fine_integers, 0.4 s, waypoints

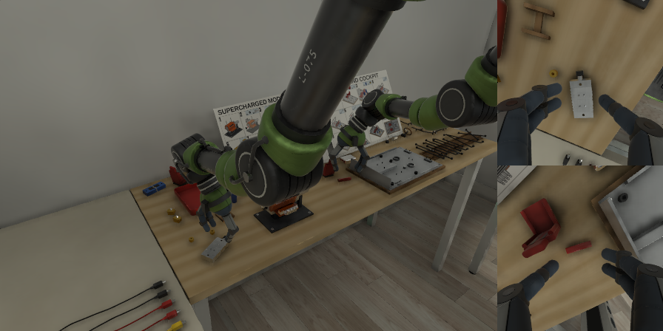R 568 -315 842, 0 0 -100, -50 -87 0, 59, tips 0 -39 145, 12 37 146, -12 38 146. L 522 211 838, 12 -5 -99, -95 -30 -10, 51, tips 0 35 145, 12 -33 147, -12 -33 147. Base. Camera -102 480 1421, 75 -44 -50, -52 -85 -3
56835,-31511,84194,-30349,8096,82,5920,0,-3867,14548,1151,3747,14648,-1152,3779,14632,52214,21108,83805,-25052,18386,-1972,5092,0,3462,14507,1152,-3330,14652,-1151,-3348,14658,0,0,0

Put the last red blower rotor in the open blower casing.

56772,-31520,84231,-30344,8095,88,5947,0,-3892,14550,1151,3782,14652,-1152,3814,14635,51712,22547,84212,-26924,16212,58,5052,0,3438,14504,1151,-3298,14647,-1152,-3318,14653,32,-5,-5
